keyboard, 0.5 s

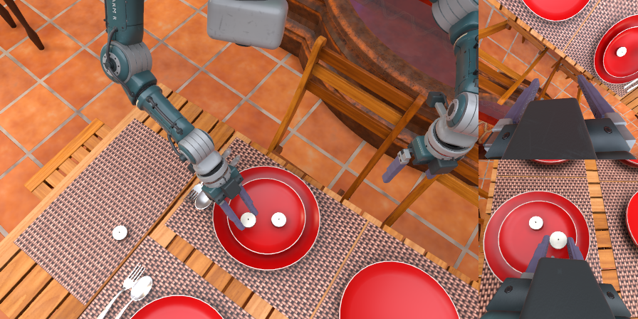R 16 845 246, 45 79 -42, -68 0 -74, 36. L 345 695 291, 0 100 0, -100 0 -10, 80. Camera 1636, 0 91 42, 100 0 0

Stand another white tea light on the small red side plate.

R> d15 f15 w4 q1 x10
